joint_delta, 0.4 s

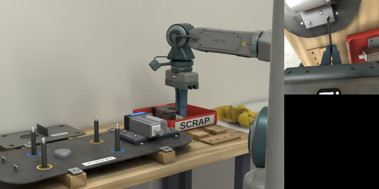R joints 57 72 92 84 107 -94 -60, 613 -155 885, 0 -1 -100, 100 -3 0, 4. Torso joints 408. Camera -496 608 1192, 85 -49 -19, -49 -87 0

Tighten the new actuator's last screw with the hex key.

R543473495580535530811496
